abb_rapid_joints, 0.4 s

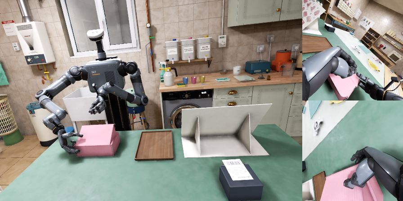R joints 36 58 -51 101 80 -37 105, 615 -97 90, 3 96 -27, 60 -23 -76, 68, tips 17 5 124, 27 89 125, 6 89 125, -13 40 67. L joints 1 14 -42 139 145 75 -62, 472 -33 223, 71 -61 -35, -63 -77 7, 0, tips 17 -42 123, 24 -54 125, 6 -52 124, -13 -41 61. Torso joints 721. Base. Camera 1459 337 614, -94 1 -35, 5 99 -10
T_ROB_R: MoveAbsJ [36.3,57.6,-51.4,101.4,80.4,-36.8,105.4], vmax, fine, tool0;
T_ROB_R: g_MoveTo 68.0;
T_ROB_R: Set_thumb [16.6,4.6,123.5];
T_ROB_R: Set_index [27.4,88.8,125.0];
T_ROB_R: Set_middle [5.6,89.5,124.9];
T_ROB_R: Set_ring [-13.1,40.0,66.9];
T_ROB_L: MoveAbsJ [1.5,13.7,-41.7,139.5,145.3,75.5,-61.8], vmax, fine, tool0;
T_ROB_L: g_MoveTo 0.0;
T_ROB_L: Set_thumb [16.7,-42.0,122.9];
T_ROB_L: Set_index [24.1,-53.6,124.6];
T_ROB_L: Set_middle [5.6,-51.8,123.9];
T_ROB_L: Set_ring [-13.3,-41.0,61.3];
Set_torso [721.1];
Set_base [0.0,0.0,0.0];

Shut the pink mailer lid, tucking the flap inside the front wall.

T_ROB_R: MoveAbsJ [34.3,57.9,-51.8,103.4,74.2,-32.9,106.4], vmax, fine, tool0;
T_ROB_R: g_MoveTo 64.8;
T_ROB_R: Set_thumb [16.6,9.1,123.5];
T_ROB_R: Set_index [27.4,87.6,125.0];
T_ROB_R: Set_middle [5.6,87.5,124.4];
T_ROB_R: Set_ring [-13.1,40.0,66.0];
T_ROB_L: MoveAbsJ [-1.8,17.4,-43.8,139.1,141.9,71.4,-57.0], vmax, fine, tool0;
T_ROB_L: Set_thumb [16.9,-44.7,122.3];
T_ROB_L: Set_index [24.0,-52.0,124.1];
T_ROB_L: Set_middle [5.6,-51.8,123.8];
T_ROB_L: Set_ring [-13.3,-41.1,60.9];
